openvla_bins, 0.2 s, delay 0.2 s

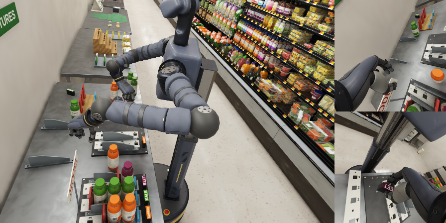R -240 -67 1256, -16 79 59, 88 39 -28, 13, tips 15 31 124, 24 58 126, 6 60 125, -10 43 56, -22 41 51. L -317 99 804, -16 79 59, 87 39 -29, 31, tips 15 -23 124, 23 -70 125, 6 -70 125, -10 -40 66, -22 -39 60. Base. Camera 921, 16 -79 -59

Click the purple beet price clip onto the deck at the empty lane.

145 152 141 133 105 111 1 128 128 128 128 128 128 128 128 128 128 128 128 128 128 128 128 128 128 128 128 128 83 128 128 128 128 128 128 128 128 128 128 128 128 128 128 128 128 128 128
